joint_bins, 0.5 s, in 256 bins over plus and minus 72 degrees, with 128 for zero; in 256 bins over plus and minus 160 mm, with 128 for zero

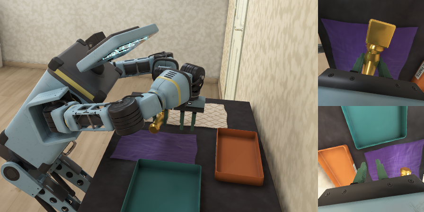R joints 145 33 -88 87 107 -104 -33, 550 -177 186, -1 1 -100, -100 1 1, 28. L joints 135 19 -84 109 102 -95 -8, 428 25 99, 0 -1 -100, 99 -15 0, 36. Torso joints 277. Base. Camera 570 -1492 827, -9 91 -39, 99 12 5

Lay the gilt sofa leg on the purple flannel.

128 128 128 128 128 128 128 65 128 128 128 128 128 128 128 27 128 138 96 129
